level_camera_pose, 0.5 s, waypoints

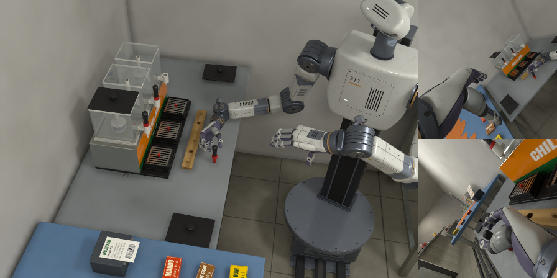R 31 1428 1299, 34 0 -94, -94 2 -34, 32, tips 15 23 125, 24 70 126, 7 70 125, -10 40 63, -21 39 58. L 252 1002 898, -31 93 19, 80 36 -48, 96, tips 15 12 123, 21 -106 124, 4 -106 125, -13 -107 122, -28 -104 102. Base. Camera 1527, 0 73 68, 100 -1 0
R508857575534500406406502466032t500500500i500500500m500500500r500500500l500500500 L563751475469593519580536452096t500500500i500500500m500500500r500500500l500500500 B500500500

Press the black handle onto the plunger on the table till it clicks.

R508850575534500406406502466032i500501500r500500503
